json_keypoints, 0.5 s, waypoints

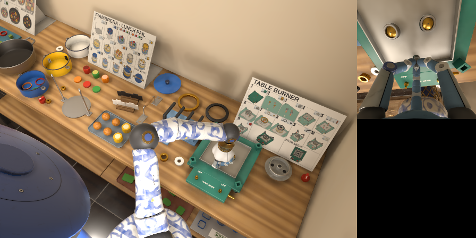R 509 -29 939, 0 2 -100, -68 -73 -2, 6, tips 0 -10 146, 9 5 145, -10 6 146. Base. Camera -85 -157 2079, 50 29 -81, 50 -86 1
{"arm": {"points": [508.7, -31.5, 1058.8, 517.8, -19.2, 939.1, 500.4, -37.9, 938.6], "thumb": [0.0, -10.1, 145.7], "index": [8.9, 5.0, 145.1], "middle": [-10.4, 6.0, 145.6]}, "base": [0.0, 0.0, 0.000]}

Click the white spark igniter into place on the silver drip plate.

{"arm": {"points": [509.3, -31.3, 1060.2, 517.1, -20.3, 940.5, 501.9, -36.7, 940.1], "thumb": [0.0, -11.1, 146.1], "index": [10.0, 5.4, 145.7], "middle": [-11.5, 6.3, 146.3]}}
